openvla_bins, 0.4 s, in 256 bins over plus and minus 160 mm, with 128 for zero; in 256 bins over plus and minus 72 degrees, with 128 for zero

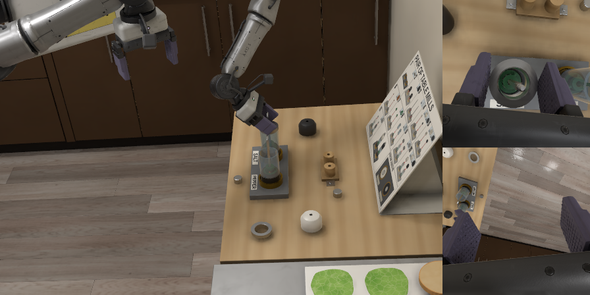R -147 -169 1435, 11 81 57, -89 34 -31, 94. L 143 -74 2084, 77 57 27, -15 59 -80, 55. Base. Camera 2127, -11 -81 -57

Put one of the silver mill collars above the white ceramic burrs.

128 128 128 128 128 128 255 128 128 128 128 128 128 206 128 128 128
